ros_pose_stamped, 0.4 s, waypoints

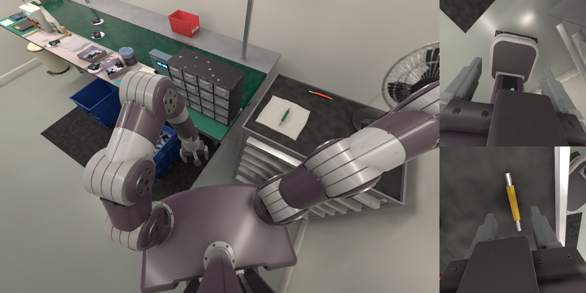R 183 -605 357, 0 -1 -100, -72 70 -1, 55. L 346 55 208, 0 0 -100, 0 -100 0, 94. Base. Camera 5 -12 930, 47 -7 -88, -15 -99 0
right_pose: {position: {x: 0.1830, y: -0.6051, z: 0.3565}, orientation: {x: -0.390, y: 0.921, z: -0.004, w: 0.001}}
right_gripper: {position: 0.0545}
left_pose: {position: {x: 0.3456, y: 0.0552, z: 0.2081}, orientation: {x: -1.000, y: 0.000, z: 0.001, w: 0.001}}
left_gripper: {position: 0.0940}
base: {forward: 0.0000, left: 0.0000, turn_left: 0.000}

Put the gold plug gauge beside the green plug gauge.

right_pose: {position: {x: 0.1808, y: -0.6049, z: 0.3315}, orientation: {x: -0.396, y: 0.918, z: -0.003, w: 0.001}}
right_gripper: {position: 0.0358}
left_pose: {position: {x: 0.3457, y: 0.0556, z: 0.2080}, orientation: {x: -1.000, y: 0.000, z: 0.001, w: 0.000}}
base: {forward: 0.0001, left: 0.0002, turn_left: 0.000}
